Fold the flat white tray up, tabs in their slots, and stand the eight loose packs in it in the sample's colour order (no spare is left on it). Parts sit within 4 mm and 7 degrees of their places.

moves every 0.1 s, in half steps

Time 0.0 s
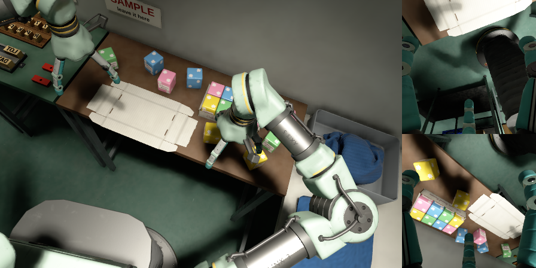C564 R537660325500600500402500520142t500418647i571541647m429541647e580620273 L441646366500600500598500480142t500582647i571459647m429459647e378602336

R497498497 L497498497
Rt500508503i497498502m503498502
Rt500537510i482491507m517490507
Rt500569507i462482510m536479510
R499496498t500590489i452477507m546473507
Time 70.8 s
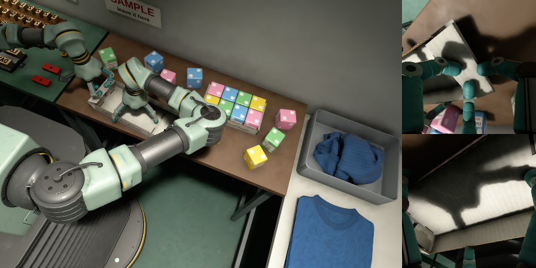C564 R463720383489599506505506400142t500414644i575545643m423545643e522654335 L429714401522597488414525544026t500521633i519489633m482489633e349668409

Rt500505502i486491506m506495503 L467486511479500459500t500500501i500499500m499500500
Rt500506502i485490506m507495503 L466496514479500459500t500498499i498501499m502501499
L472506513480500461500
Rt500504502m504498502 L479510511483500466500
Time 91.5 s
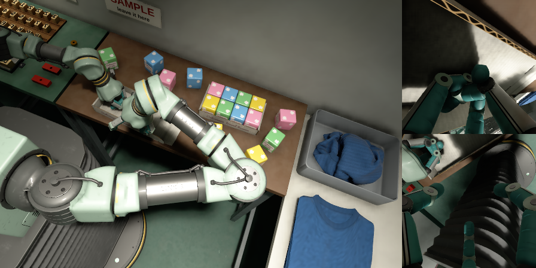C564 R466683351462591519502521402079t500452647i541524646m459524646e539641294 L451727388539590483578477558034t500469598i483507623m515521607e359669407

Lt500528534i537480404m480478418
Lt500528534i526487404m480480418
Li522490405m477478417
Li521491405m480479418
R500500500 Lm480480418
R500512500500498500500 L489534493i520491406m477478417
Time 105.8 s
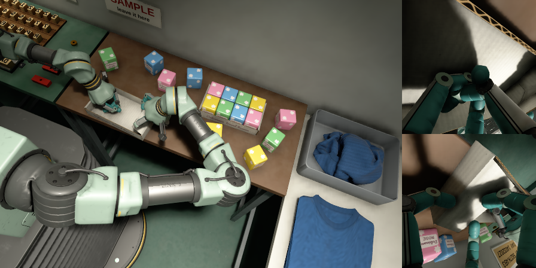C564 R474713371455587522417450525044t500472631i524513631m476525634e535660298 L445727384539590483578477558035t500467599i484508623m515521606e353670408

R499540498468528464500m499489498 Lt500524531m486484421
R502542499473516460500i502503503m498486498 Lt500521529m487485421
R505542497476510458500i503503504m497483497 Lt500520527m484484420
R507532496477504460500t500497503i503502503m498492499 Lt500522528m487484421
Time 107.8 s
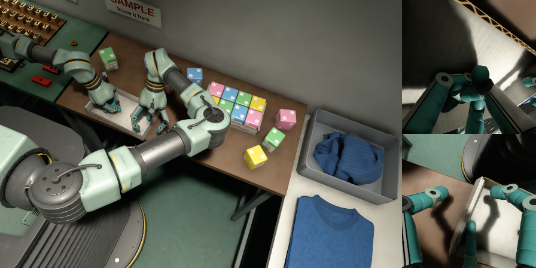C564 R477714364484588455413509548071t500458644i537521644m462527648e524651332 L445727384539590483578477558036t500467600i484508623m515521605e353670408

Rm501485498 Lt500525531m485485421
Rm502484497 Lt500526531m483483420
Rm502483497 Lm485484421
Lt500521529m486485421
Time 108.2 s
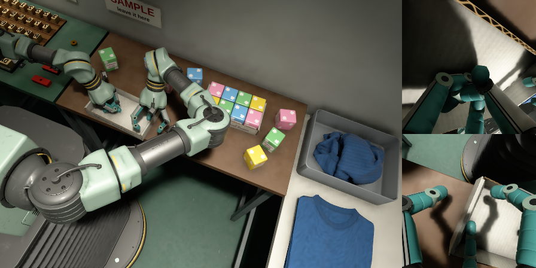C564 R477713364484588455412509548071t500458644i537521645m462526647e524651332 L445727384539590483578477558035t500467599i484509623m515521605e353670408

Rm502482496 Lt500519529m484484420
Rm502481496 Lt500519529m486484421
Rm502481496 Lt500520529m486485422
Rm502481496 Lm483484421
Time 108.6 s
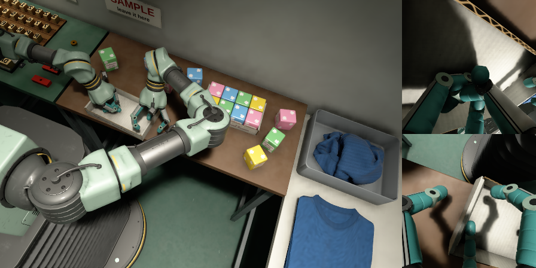C564 R477713364484588455412508547070t500458644i537521645m463524645e524651333 L445727384539590483578477558035t500467599i484508623m515521605e354670408

Rm502481496 Lm485485422
Rm502480496 Lm483483421
Lm484483421
R510498496502500499500m502480496 Lt500521528m484484422
R510496494504496500500m502479496 Lm481483420
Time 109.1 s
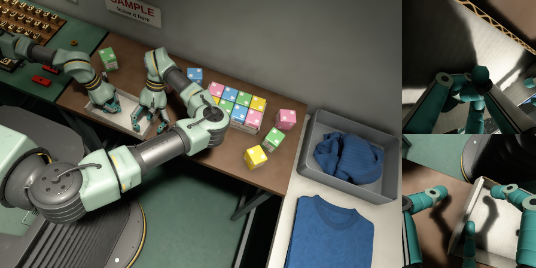C564 R477713365484588455412508547070t500458644i537521645m463523645e524651333 L445727384539590483578477558036t500467599i484508623m515521605e354670408

R513494494507492500500m503479496 Lt500525530m483483421
R513492494509492499500 Lt500521528m484485422
R514494496507492500500 Lt500524530m482483420
R514500496506494501500m502480496 Lt500526532m484484421
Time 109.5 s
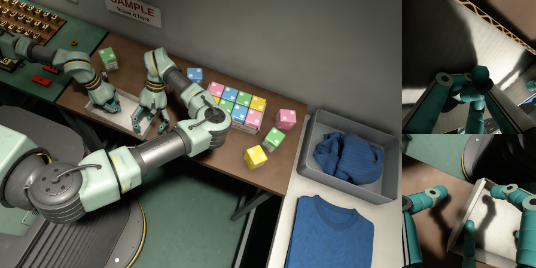C564 R478712364485589458410505543069t500458644i537521645m464522644e525650331 L445727384539590483578477558036t500467599i483509623m515521605e354670408

R513502499503496501500 Lm485485422
Lt500521528m483484420
Rm501480497 Lt500521529m486485421
Lt500519529m484484420
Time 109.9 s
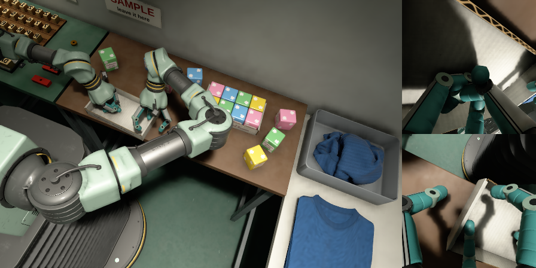C564 R478712364485590459408504540068t500458644i537521645m465521644e525650331 L445727384539590483578477558035t500467598i484509623m515521605e354670408

Rm500480497 Lt500520529m485484421
Lm485485422
Rm499480497 L492534495m482483421
R503504498501506497500 Lm484483421
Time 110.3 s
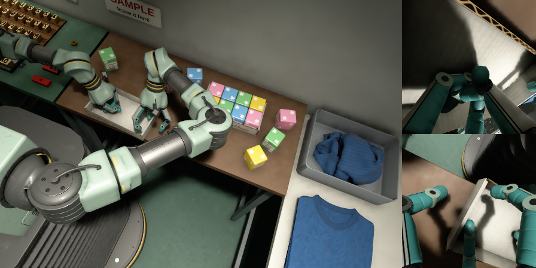C564 R478712364485590459408504540068t500458644i537521645m465521644e525650331 L445727384539590483578477558035t500467599i484509623m515521605e354670408

R494506499505514497500m499480498 Lm484484422
R487512501507516496500m498480498 Lt500521529m481483421
R486520504507514496500 Lm483483421
R488524503505510497500m497484498 Lt500521528m483484422
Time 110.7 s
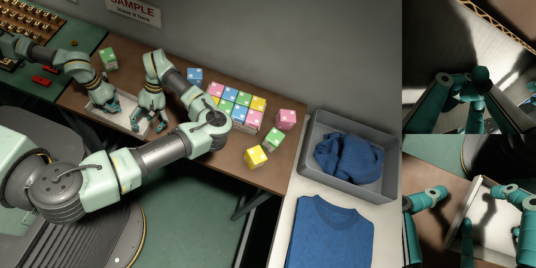C564 R476713365484591463411503545065t500458644i537521645m466514643e525651330 L445727384539590483578477558036t500467600i484509623m515521605e354670408

R491528501504508495500m496487499 Lm481483421
R496524498501508494500m494488499 Lt500522529m484484422
R503518493499512494500m494493500 Lt500521528m482483421
R510512489495514496500m493494500 Lt500522529m484483421
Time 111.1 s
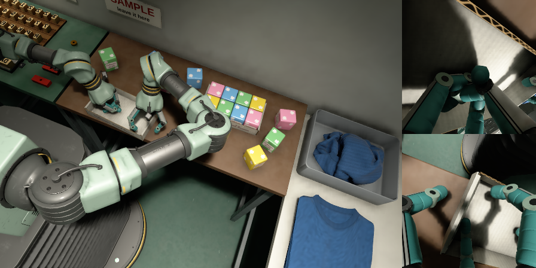C564 R474716365485592465412504548065t500458644i537521645m465513643e525654330 L445727384539590483578477558036t500467600i483509623m515521605e354670408

R516508488493514497500m493495501 Lm485485422
R519504486493512497500m493493500 Lm483484421
R519502486492510498500m495493500 Lt500526531m485484421
R518500487492508498500m495491500 Lt500524532m486485421
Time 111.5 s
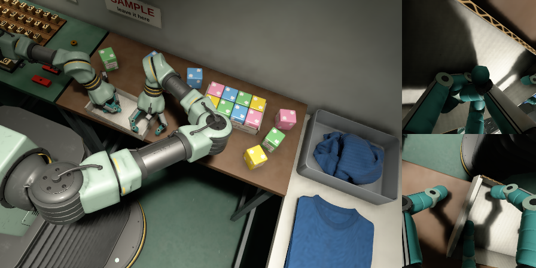C564 R476716364484592463415506552070t500458644i537521645m462522644e525654329 L445727384539590483578477558035t500467598i484509623m515521605e354670408

R517500489490508499500m496490500 Lt500523531m484484420
R514500492490506499500m496487500 Lt500523532m486484421
Lm487486421
Rm498483499 Lm485484420
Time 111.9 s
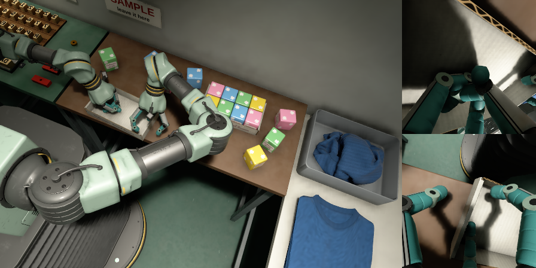C564 R477715363483590461415507553072t500458644i537521645m461526645e526653329 L445727384539590483578477558036t500467599i484509623m515521605e354670408

Rm498482499 Lm487485422
Rm499481499 Lm485484420
Lt500524532m487484421
Rm500480498 Lt500524530m487485421
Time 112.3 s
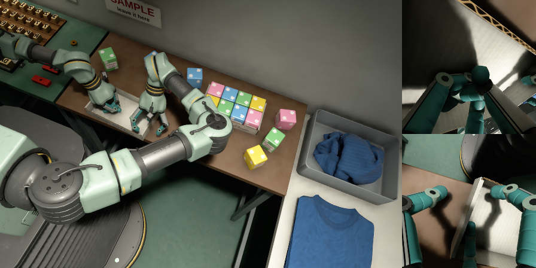C564 R477715364483590461416507553072t500458644i537521645m461526645e526653329 L445727384539590483578477558036t500467600i484509623m515521605e354670408

Rm500479498 Lt500520528m485484420
Rm500478497 Lt500524530m487484421
Rm501478497 Lt500520527m488485421
Rm501478497 Lt500522529m485484420
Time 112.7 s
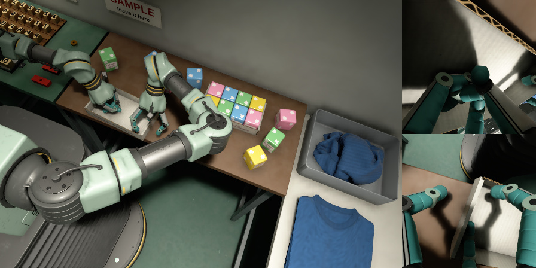C564 R477715364483590461416507553071t500458644i537521645m461524645e526653329 L445727384539590483578477558036t500467600i484509623m515521605e354670408

Rm502478497 Lt500524530m488484421
Lm488486421
Lm486484420
Rm503479496 Lm489485421
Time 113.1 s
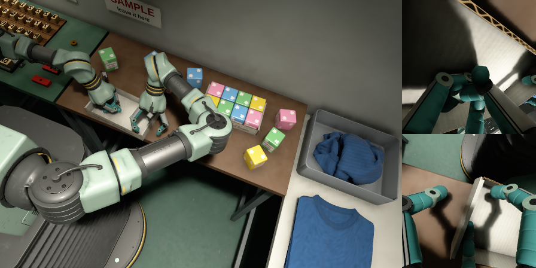C564 R477715364483590460415507553070t500458644i537521645m461521645e526653329 L445727384539590483578477558036t500467599i484509623m515521605e354670408

Lt500521530m486484420
Rm504480496 Lm487484421
Lt500521530m487485421
Rm505483497 Lm484484421
R507498493496502500500 Lm485484421
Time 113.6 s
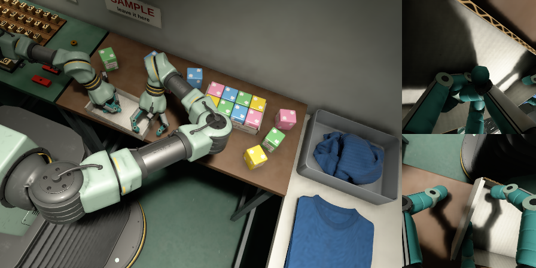C564 R477716363483590460416508553069t500457644i537521645m461519644e525653329 L445727384539590483578477558036t500467600i484509623m515521605e354670408

R507494493490498504500 Lt500522530m485485422
R507490493488492507500m505484497 Lt500522529m482484421
R511490495490484511500m506484497 Lt500522528m484484422
R513492499496478512500m507484497 Lt500524529m484485422
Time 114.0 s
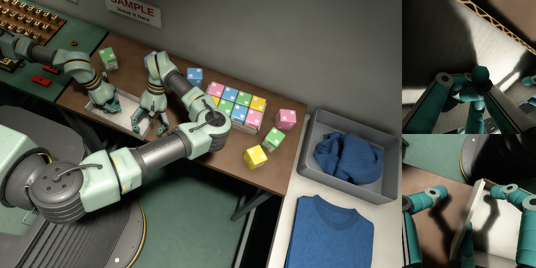C564 R477715363482588456413507549070t500457644i537521645m460519645e525653330 L445727384539590483578477558036t500467600i484509623m515521605e354670408

R517494504504472510500m509485496 Lt500521528m482484421
R518498506510474505500 Lt500524531m485485422
R516500507514480500500m510485496 Lt500521528m483484421
R512502504517488497500m510486496 Lt500521528m485484421
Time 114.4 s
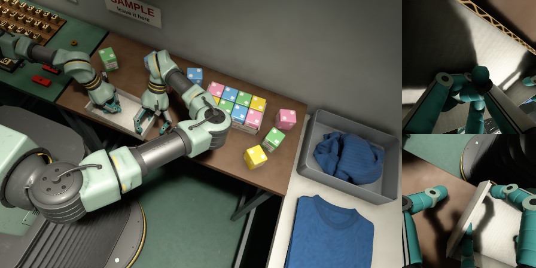C564 R479715364484588456407502537069t500457644i537521645m461518645e525651331 L445727384539590483578477558036t500466601i484509622m515521605e353670408

R509504504517496494500m510487496 Lt500521527m486485422
R508506502516500492500 Lm483484421
R506508501515502493500m508488495 Lt500520527m486484421
R506510499515502493500 Lt500526533m485485422
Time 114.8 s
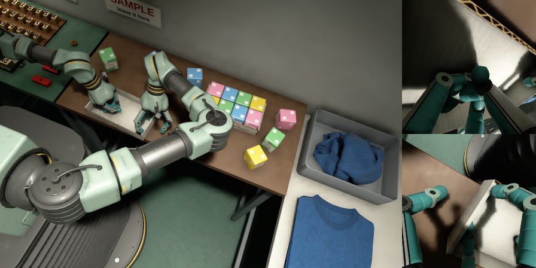C564 R479716364488592462406502534068t500457644i538521644m465518645e526651330 L445727384539590483578477558036t500467599i484509622m515521604e354670408

R505514497515502493500m506489496 Lt500526532m482484421
R506516494513502494500i497500501m505490497 Lt500526533m484484422
R507516496510502494500m504491497 Lt500526532i531472407m485485422
R507516496i495501502m503491497 Lt500526533m483484421
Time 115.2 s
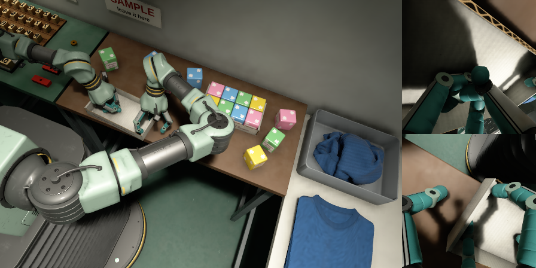C564 R479716364488593466406501535068t500457644i540521643m466518644e526651328 L445727384539590483578477558036t500467599i484509622m515521604e354670408

Ri495501503m503492498 Lt500525532m486485422
Ri494501503m502493498 Lt500526533m484484421
Ri493501503 Lt500525532m486484421
Ri493501503m501493498 Lt500524531m487485422
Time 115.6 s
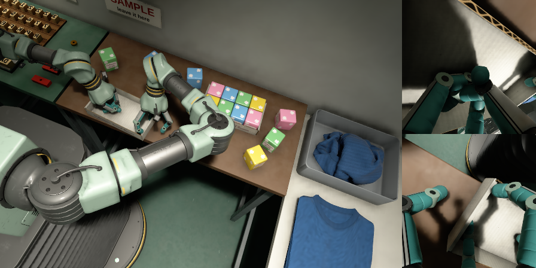C564 R479716364489593466406501535068t500458644i540521643m466518644e526651328 L445727384539590483578477558036t500466600i484509622m515521604e354670408

Ri492501504m501494499 Lt500520528m484484421
R503510498502502496500i492501504m500494499 Lt500524531m486484421
R499500503493504500500i491501503m500495499 Lt500523528m485485422
R493490504490508499500i491501503m500495499 Lt500525529m482484421
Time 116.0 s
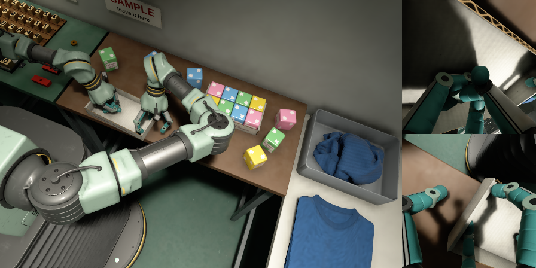C564 R479715364488593466407501536068t500458644i539521645m465519644e526651328 L445727384539590483578477558036t500466602i484509622m515521604e354670408

R487480506498512497500m500495499 Lm485484421
R484466505512514493500i494502500 Lm486486422
R487450501526510493500i503500498m500497500 Lm484484421
R490444499535508492500i505499497m500499500 Lt500524530m487485422
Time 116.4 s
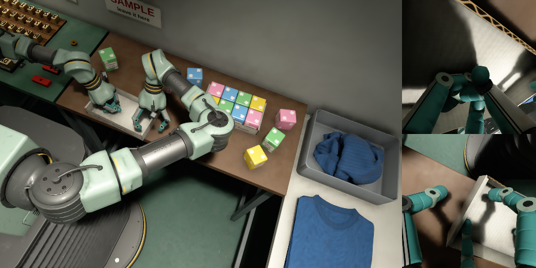C564 R478713365487593465409503541064t500458644i531522647m464516643e526650329 L445727384539590483578477558036t500467600i484509622m515521604e353670408

R493442497539504490500i505499498m499503501 Lt500520529m484484421
R495442496538502486500m499505501 L497534499t500520529m486484421
R496440498537500484500m499505501 L505532504m486485422
R498440497534500483500 L517532513m483484421
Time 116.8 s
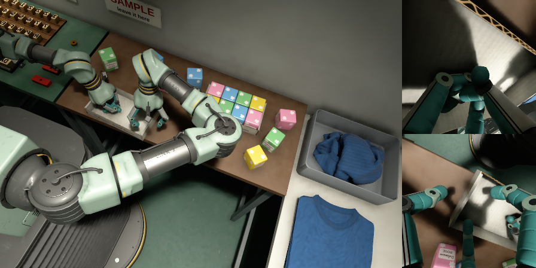C564 R477704365493599486410500543067t500457644i536521644m464519644e530646324 L445727384539590483578477558036t500467599i484509622m515521604e354670408

R498448497529500486500 L531530523t500521529m484484422
R499462498522500491500 L542528533m484485422
R503478501m500501500 L547528537m481484421
L539528532t500522529m483484422
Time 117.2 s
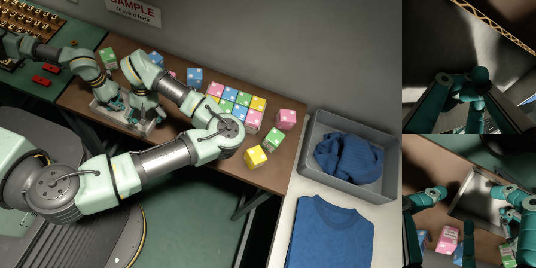C564 R476697365499600499410500543068t500457644i536521644m464520645e531643322 L448727386539591482578478558036t500466600i484508622m515521604e358669407

L524530520t500522528m483485422
L510530508t500526531m480483421
L500532500t500527532m483484422
L496534498t500525530m481483421
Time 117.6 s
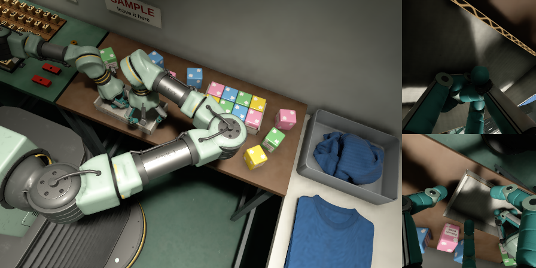C564 R477696365500600500410500543068t500457644i536521644m464521645e531642321 L452727389539590483578478559036t500466600i483508622m515521604e360669407

L496534498t500525530m483483422
Lm484485422
Lm482484421
Lt500524531m484484422
Lt500522531m485485422
Lm483484421
Lm484484422
Lt500522530m484485422
Lt500523531m481484421
R501500502 Lt500523530m484485422
Lt500523531m481483421
Lt500523530m482483422
Lm483484422
R500500500 Lt500521528m481483421
Lm483484422
Lt500526532m484485422
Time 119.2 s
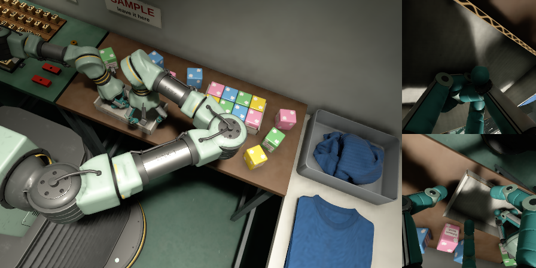C564 R477697365500600500410500543068t500457644i536521644m464521645e531642321 L452727389539590483578477558036t500466600i483509622m515521604e360669407

L496526498t500521528m482484421
L496516498t500523529m484484422
L499508498499500498500t500526531m485486422
L499498498t500522528m483485421
R499498498499500498500 L499482498m486486422
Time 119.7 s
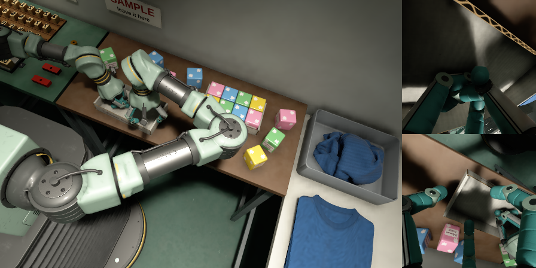C564 R477697365500600500410499543068t500457644i536521644m464521645e531642321 L452727389539590483578478558036t500466600i484509622m515521604e359669407

L497462499500500500500t500524531i524483405m483484421
L497434499502500503500t500525532i520488406m484484422
R496496498 L498410497505500511500t500525531i519490407m484485422
L500398496511500526500m481484421
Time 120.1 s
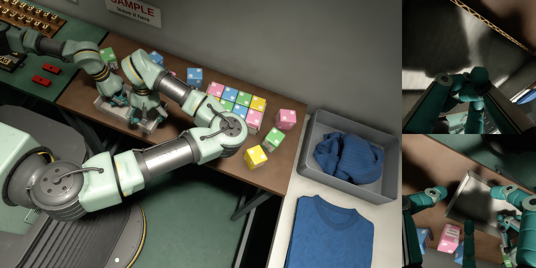C564 R477697365500600500410500543068t500457644i536521644m464521645e531642321 L452720390538591483578478558035t500466600i484507622m515520604e360664409

L501392494518500540500t500526531m483484422
L503392493522500550500t500526532i520492407m483486422
L502396496524500553500i519492407m480484421
L502412496521500548500t500527532i520492407m482485422
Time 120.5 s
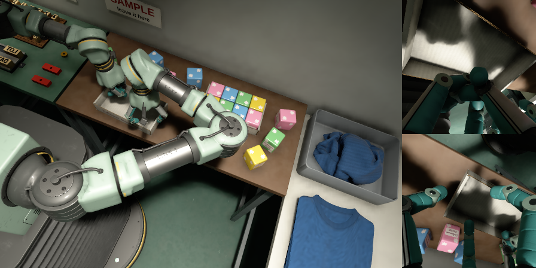C564 R477697365500600500410500543068t500457644i536521644m464521645e531642322 L452705389518598492582490557035t500466600i483507622m515520604e373644410

L501432497517500539500t500527531m479483421
L498456497t500523528m481484422
Lt500527532i520492407m479483421
Lt500527532m480483422
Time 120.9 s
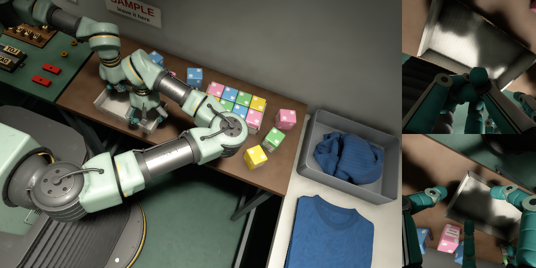C564 R477697365500600500410500543068t500457644i536521644m464521645e531642322 L452697389501600499583499556036t500466599i483507622m516519603e383632407

L496496500501500502500t500526530m480484422
Lt500528531m478483421
Lt500530533m480483422
Lt500526531i520493408m477482421
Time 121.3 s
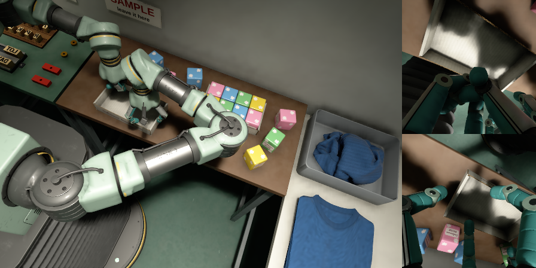C564 R477697365500600500410500543068t500457644i536521644m464521645e531642322 L452696389500600500583500556035t500466598i483507622m516520603e384631407

Li520492408m479482422
R496498498 Lt500525532i520493408m477481421
R495496496e498492504 Li520492408m479481422
Li520493408m479483422
Li520492408m477481421
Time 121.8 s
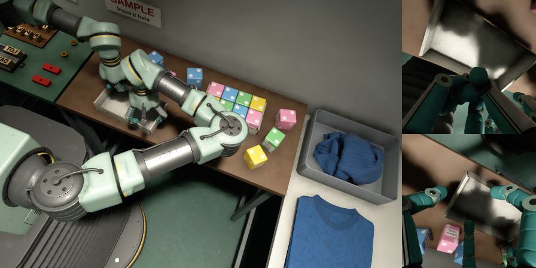C564 R477697365500600500410500543068t500457644i536521644m464521645e531641322 L452697389500600500583500556035t500467597i483507622m516519603e384632407

R496496498 Li520493408m479482422
Li520492408m477481421
Li520493408m479481421
Lt500526532i520492408m477480421
Li517495409m481483422
Lt500537540i493509438m498493438
Lt500571552i490510481m507501480
Lt500597551i517494523m487490528
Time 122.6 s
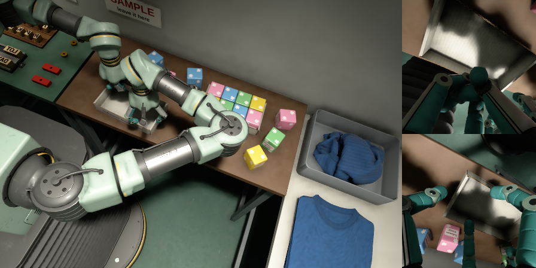C564 R477697365500600500410500543068t500457644i536521644m464521645e531641322 L452697389500600500583500556035t500466604i485507625m515521606e384632407

Lt500606546i566466534m440463552
Lt500611534i582452519m415445538
Lt500584511i565460501m434449515
Lt500534493i534479490m458468492
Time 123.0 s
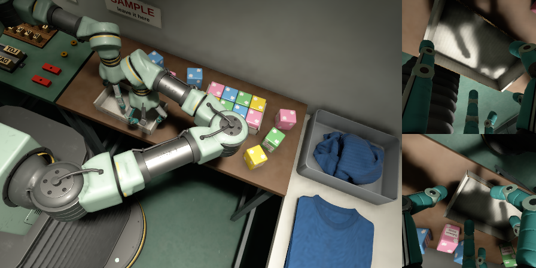C564 R477697365500600500410500543068t500457644i536521644m464521645e531641322 L452697389500600500583500556115t500569647i557468654m442477654e384632407

Lt500512498m483483493
Rt500499501i501501501m499501501 Lm493490496
Rt500491503i508504503m492504503 Lm499495499
Rt500477505i520511504m480511504 Li505496497
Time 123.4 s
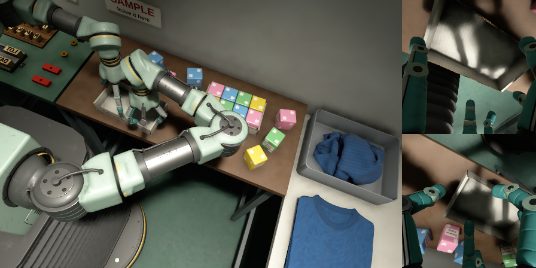C564 R477697365500600500410500543079t500452647i541524647m459524647e531641322 L452697389500600500583500556142t500581645i567463651m426460647e384632407

Rt500466502i529516502m473515502 Li505496497m501499500
Rt500471499i526515499m474515499 Lt500500501m501499500
Rt500486498 Lm501499500
Rt500493498i507504498m492505498
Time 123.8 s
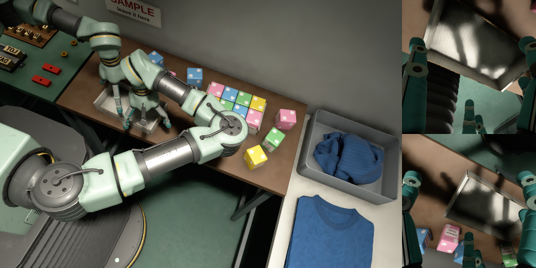C564 R477697365500600500410500543142t500420647i569540647m431540647e531641322 L452697389500600500583500556142t500582646i566462651m427459647e384632407

Rt500496499 Lm501500500
Rt500498499
Li505497496 B501498500
Rt500501500 Li505497496m501500499 B506490500
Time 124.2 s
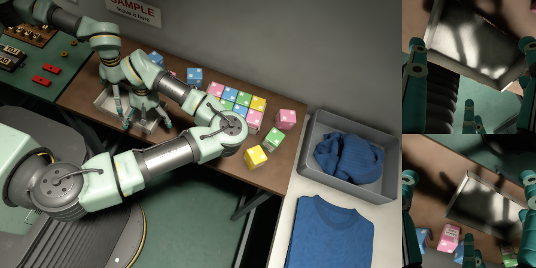C564 R477697365500600500410500543142t500418646i571541647m429541647e531641322 L452696389500600500583500556142t500581646i567462651m428459647e384632407

Li505497496 B513477500
Li504497496 B520462501
B526452501
B530445501
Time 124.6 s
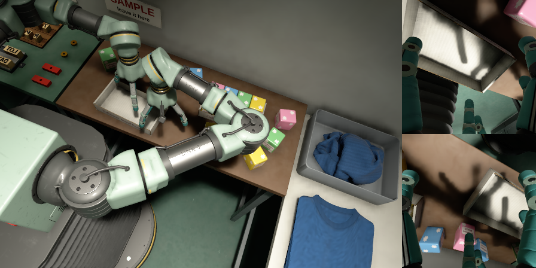C564 R494697368500600500410501543142t500418646i571541647m429541647e546641323 L469697392501600500582500557142t500582646i569460648m429460646e398632408

B530444500
L496496498i502499499 B528448501
B524456501
B518468501
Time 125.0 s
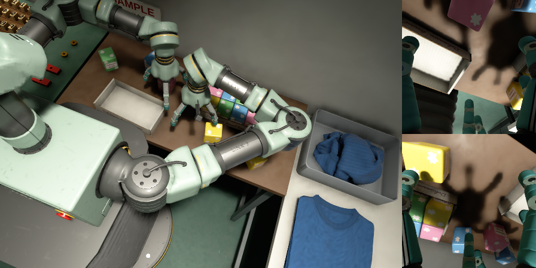C564 R517697370500600500410500543142t500418646i571541647m429541647e569641327 L492697395500600500582500557142t500582646i571459647m429460646e421632412

B510481500
hold
hold
hold
